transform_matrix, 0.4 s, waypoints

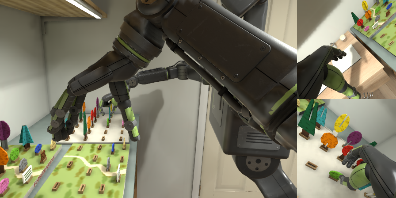R 590 -390 924, 13 4 -99, 98 17 13, 27, tips 15 26 124, 24 67 125, 6 67 125, -10 41 66, -21 39 60. L 359 359 1141, 0 0 -100, -100 0 0, 96, tips 15 12 123, 21 -106 124, 4 -106 125, -13 -107 122, -28 -104 102. Base. Camera 239 682 1282, 12 -96 -24, -99 -13 2
right matrix: -0.170 0.977 0.128 0.590 0.985 0.167 0.036 -0.390 0.014 0.132 -0.991 0.924; gripper: 0.027; thumb: 0.015 0.026 0.124; index: 0.024 0.067 0.125; middle: 0.006 0.067 0.125; ring: -0.010 0.041 0.066; little: -0.021 0.039 0.060
left matrix: 0.000 -1.000 -0.002 0.359 -1.000 0.000 0.001 0.359 -0.001 0.002 -1.000 1.141; gripper: 0.096; thumb: 0.015 0.012 0.123; index: 0.021 -0.106 0.124; middle: 0.004 -0.106 0.125; ring: -0.013 -0.107 0.122; little: -0.028 -0.104 0.102
base: 0.000 0.000 0.000

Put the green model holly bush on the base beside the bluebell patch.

right matrix: -0.174 0.976 0.132 0.592 0.985 0.171 0.032 -0.394 0.009 0.136 -0.991 0.917; middle: 0.006 0.068 0.125
left matrix: 0.001 -1.000 -0.001 0.358 -1.000 -0.001 0.001 0.359 -0.001 0.001 -1.000 1.141
